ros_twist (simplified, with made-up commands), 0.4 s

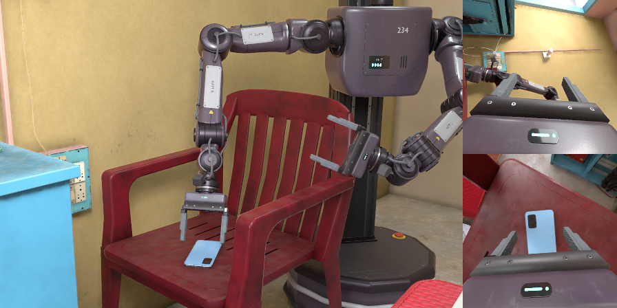R 343 -598 479, 40 -14 -90, -33 -94 0, 97. L 449 -309 766, -21 -91 37, 2 37 93, 95. Camera 1722 -757 1056, -96 16 -24, 17 99 0

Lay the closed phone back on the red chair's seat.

right_twist: {linear: {x: 0.000, y: 0.000, z: 0.124}, angular: {x: 0.00, y: 0.00, z: 0.00}}
right_gripper: {position: 0.097}
left_twist: {linear: {x: 0.000, y: 0.000, z: 0.000}, angular: {x: 0.00, y: 0.00, z: 0.00}}
left_gripper: {position: 0.095}
